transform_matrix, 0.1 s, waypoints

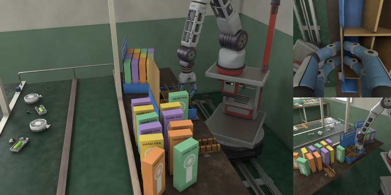R 652 -134 67, -2 4 -100, 64 -76 -4, 0, tips 18 -7 146, 18 8 146, -18 7 146, -18 -7 146. Base. Camera 1988 414 834, -75 -46 -47, -50 86 -4
matrix: 0.765 0.644 -0.022 0.652 0.644 -0.764 0.036 -0.134 0.006 -0.042 -0.999 0.067; gripper: 0.000; thumb: 0.018 -0.007 0.146; index: 0.018 0.008 0.146; middle: -0.018 0.007 0.146; ring: -0.018 -0.007 0.146
base: 0.000 0.000 0.000

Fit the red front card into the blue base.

matrix: 0.765 0.644 -0.021 0.652 0.644 -0.764 0.036 -0.134 0.007 -0.040 -0.999 0.063; gripper: 0.001; middle: -0.018 0.008 0.146
